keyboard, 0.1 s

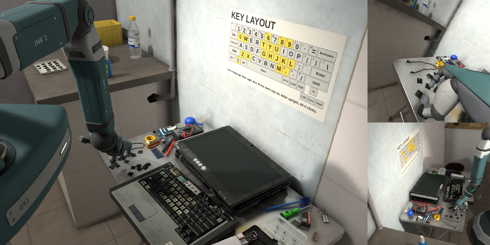R -231 674 853, -20 97 12, 47 -2 88, 15, tips 18 26 107, 17 68 108, 6 44 74. Base. Camera 695, 0 51 86, 100 0 0

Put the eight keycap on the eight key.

> a2 f6 w2 x1
